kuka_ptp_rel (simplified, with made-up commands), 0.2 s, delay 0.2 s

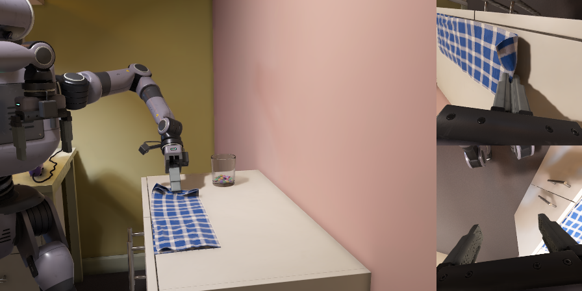R joints 108 7 -88 99 -72 91 -88, 341 23 1004, 0 0 -100, 0 100 0, 94. L joints 68 108 -101 123 -75 24 -130, 330 408 825, 53 -36 -77, -63 45 -64, 5. Torso joints 329. Camera 1301 -401 1207, -69 70 -20, 72 70 -1

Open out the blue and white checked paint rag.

L: PTP_REL {A1 0.53, A2 1.14, A3 -0.83, A4 0.00, A5 1.80, A6 0.27, A7 -2.54}
L: GRIP(24.8)
